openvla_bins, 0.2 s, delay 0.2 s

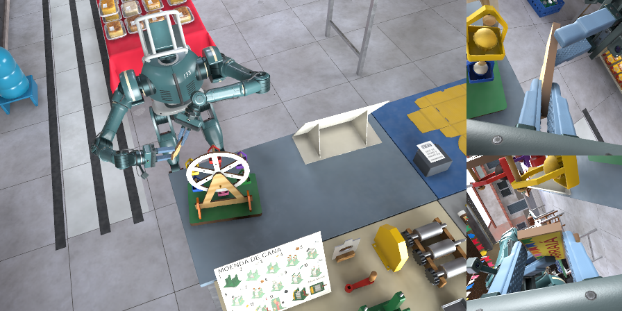R -269 -12 1702, 93 -16 35, -20 58 79, 43. L -232 -59 1735, -38 92 12, -92 -39 6, 8. Base. Camera 1631, -9 -60 -79

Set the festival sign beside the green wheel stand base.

128 128 128 128 128 128 139 128 128 128 128 128 128 0 128 128 128
